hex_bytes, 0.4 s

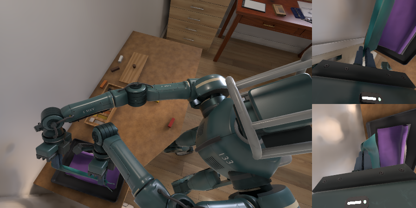R -353 632 70, -16 80 -58, 21 60 77, 3. L -172 625 17, -15 79 -60, 21 62 76, 8. Base. Camera 808, 4 88 48, 100 -5 0

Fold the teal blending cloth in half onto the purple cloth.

800800800800800800F58800800800800800800F4684E87E800
